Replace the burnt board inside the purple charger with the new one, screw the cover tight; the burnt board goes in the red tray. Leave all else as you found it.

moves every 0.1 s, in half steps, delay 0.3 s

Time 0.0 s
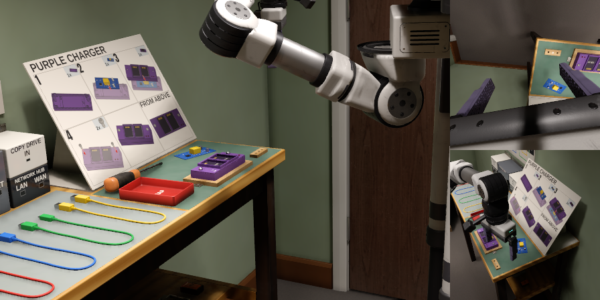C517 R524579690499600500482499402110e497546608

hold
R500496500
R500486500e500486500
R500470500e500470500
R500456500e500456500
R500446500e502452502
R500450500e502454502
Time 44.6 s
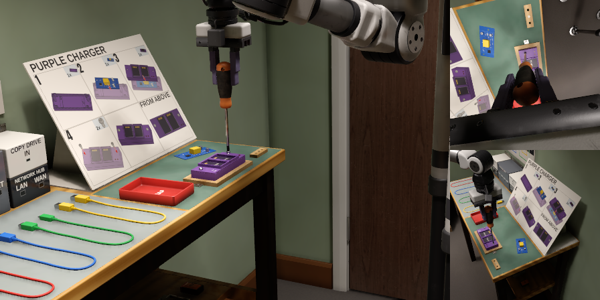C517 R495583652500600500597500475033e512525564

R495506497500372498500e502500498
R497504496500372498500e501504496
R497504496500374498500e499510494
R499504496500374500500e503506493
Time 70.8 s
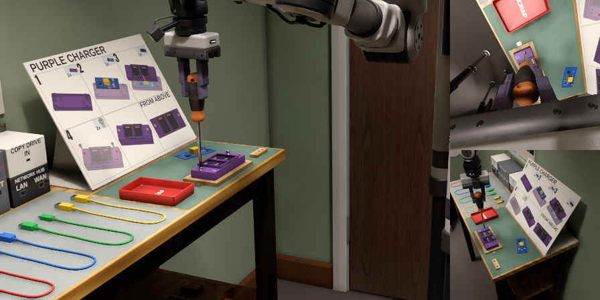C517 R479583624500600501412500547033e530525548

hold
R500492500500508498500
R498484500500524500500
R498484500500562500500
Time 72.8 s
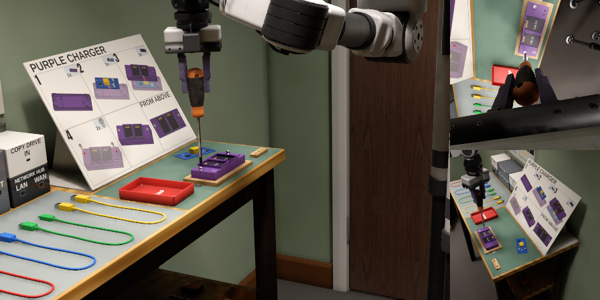C517 R480581626500600500596500472033e524537548

R503500495500624500500e502506498
R502500498500624502500e504502497
R499498496500622502500
R499500496500604502500e506498497
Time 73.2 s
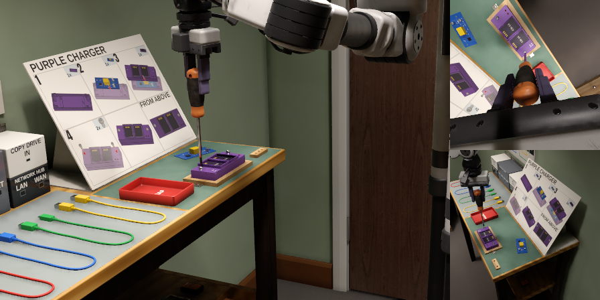C517 R481581625500600500539500408033e525538548

R500506498500580500500e508488497
R502512498500546500500
R502518500500510500500
R500516500500456500500
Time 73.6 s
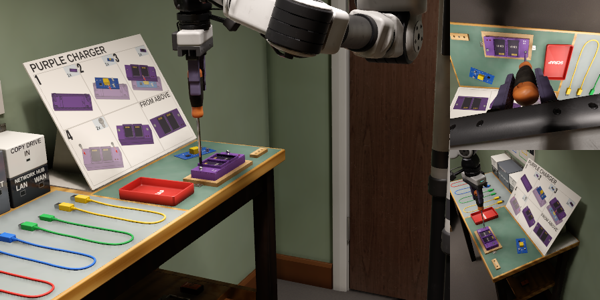C517 R481581625500600501467501406033e526537547

R501508504500408498500
R499506504500382498500
R499506504500378498500e505472505
R499506504500376498500
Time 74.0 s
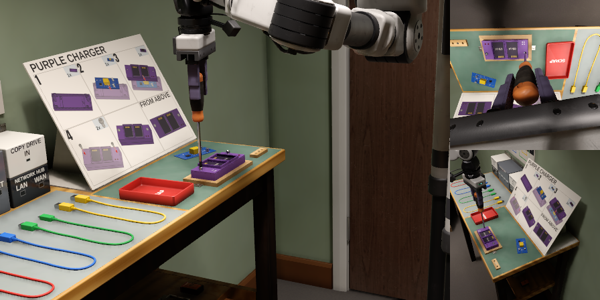C517 R481583625499600501490500401033e527535547

R497506505500376498500
R496506503500376498500
R496504503500376498500e499490504
R496504501500376498500
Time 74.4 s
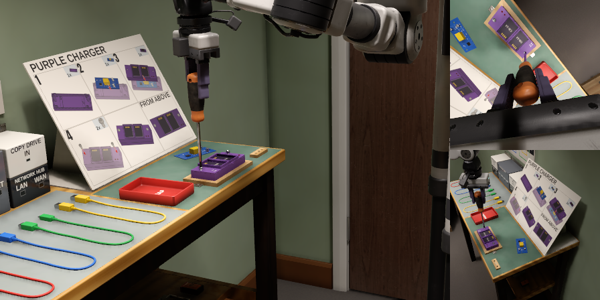C517 R481583626500600500569500428033e528528549

R496502501500376498500e494506501
R496502499500376498500e498500500
R496500499500378498500e496510499
R495498497500378498500e502498500
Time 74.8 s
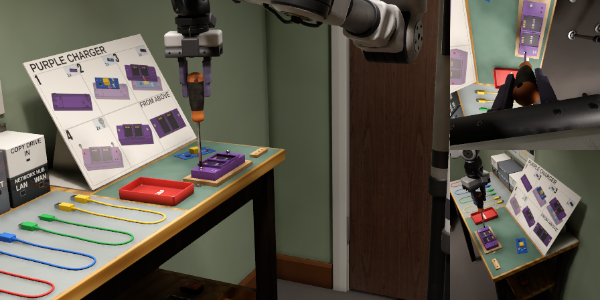C517 R480583626500600500600500506033e528525550

R497498496500378498500e498508498
R499498496500378500500e504498497
R499498496500378500500e504500497
R499500496500378498500e506498497
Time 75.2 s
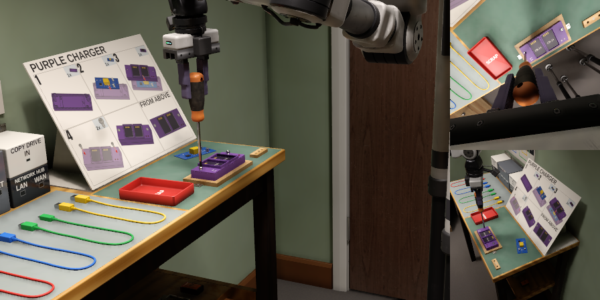C517 R479583625501600500559499581033e528526550

R499502496500380498500e506494499
R501504496500380498500e504500497
R504504497500378498500e506498497
R504504497500378498500e508496497
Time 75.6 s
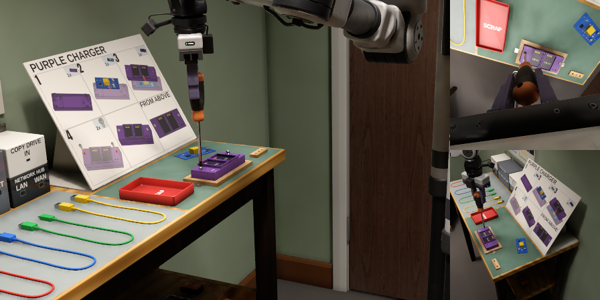C517 R479583625501600501477499597033e529525549

R504504497500386498500e503510493
R504504499500428500500
R502504500500472500500
hold
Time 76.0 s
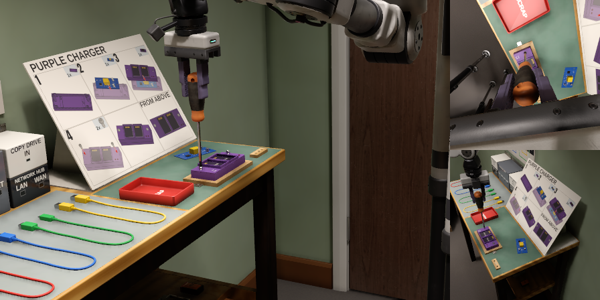C517 R479583624500600501411500546033e530525548

hold
R500494500500508498500
R498484500500522500500
R498486500500562500500e487526498
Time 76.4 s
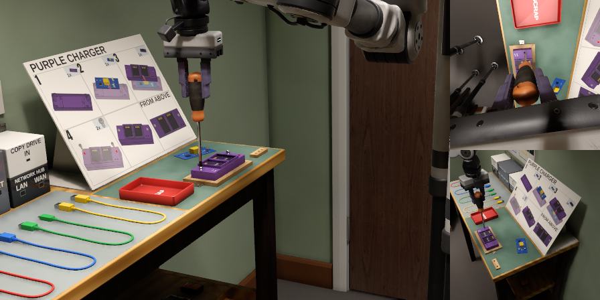C517 R480583624500600501406500535033e530525548

R496492503500600500500
R496500503500620500500
R497500505500624502500
R499500504500624502500
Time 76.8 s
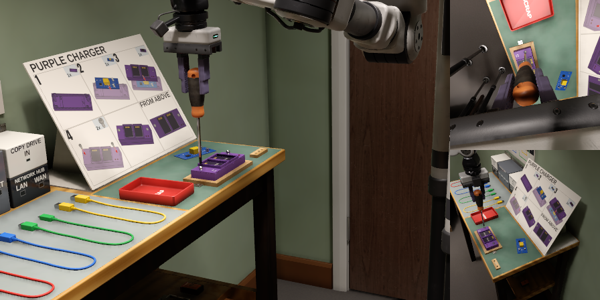C517 R479581624501600501428500569033e528530548

R501500506500624500500e488520502
R501500506500624500500e492506503
R501500504500624502500e496502503
R503500504502624502500e502496500
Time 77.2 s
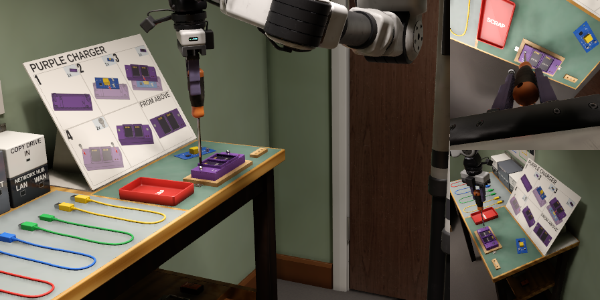C517 R479581625501600500508500600033e524537548

R505500503500624500500
R504498501500624500500e502492500
R504500501500624502500
R504500499500624502500e504500497
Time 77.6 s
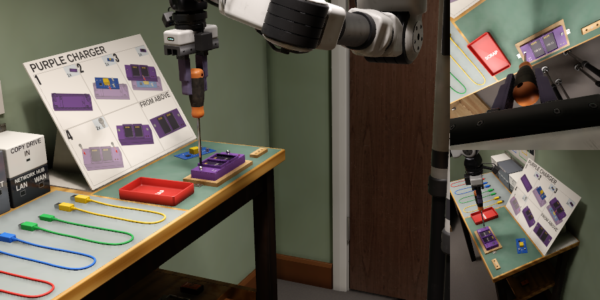C517 R479581626501600500582500557033e524537549

R504500501500624500500e504498497
R504498499500624500500e502498500
R504498497500624500500e506496497
R503500495500624502500e504504497
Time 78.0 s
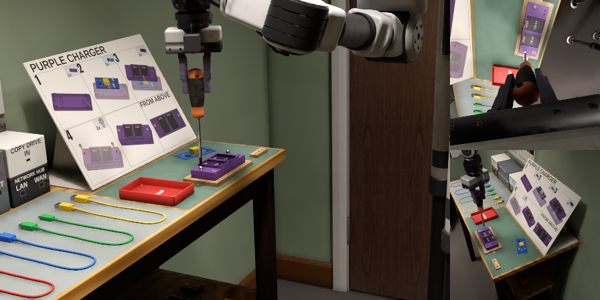C517 R480581626500600500596500472033e524537548

R503500495500624502500e507500495
R502500498500624500500e503504495
R501500496500622500500e500510498
R499502496500604502500e506498497
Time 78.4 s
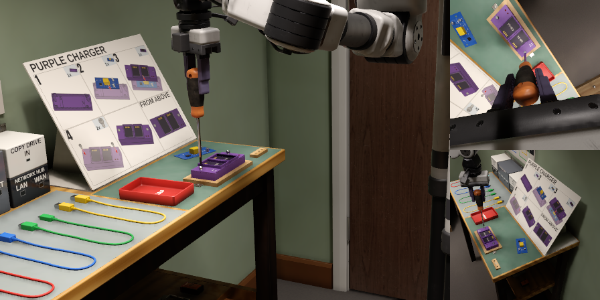C517 R481581625499600500539501408033e525537548

R499504496500580502500e508492497
R500512498500546500500
R500518500500510500500
R500516502500454500500
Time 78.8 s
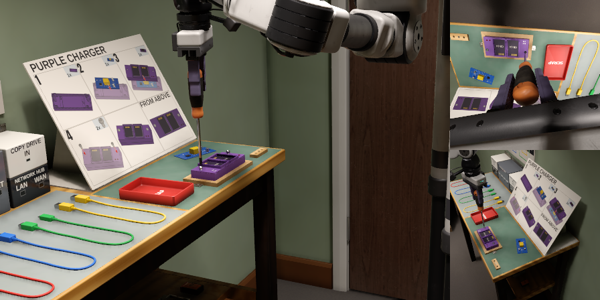C517 R481581624499600501466500406033e526537547

R503508504500406498500
R501506504500380498500
R499506504500374498500e505466507
R497506505500372498500
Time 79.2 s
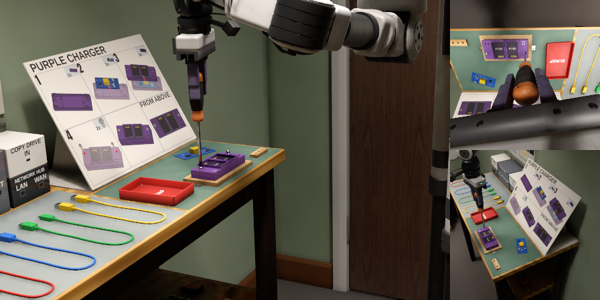C517 R481583625499600501490500400033e527535547

R497506505500372498500
R496506503500374498500
R496506503500374498500e499492504
R496506501500374498500e496500503
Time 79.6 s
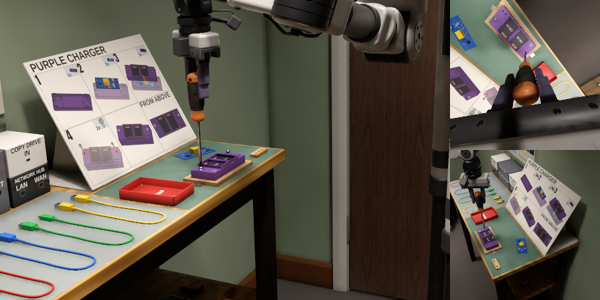C517 R481583626499600500571500430033e528527549

R496506501500374498500e492512499
R496506499500372498500e498500500
R496506499500372498500e496510499
R495506497502372498500e502502498
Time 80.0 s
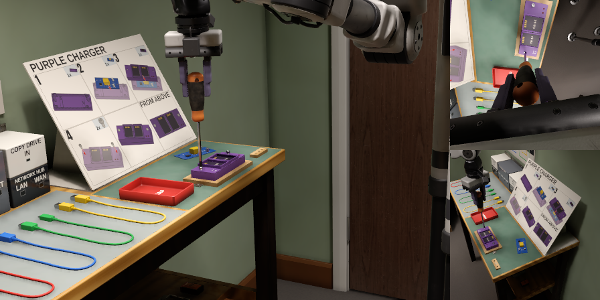C517 R480583626500600499599500511033e528525550

R497506496500374498500e500504498
R497506496500374498500e504500497
R499506496500374498500e503506495
R499506496500372500500e505504495
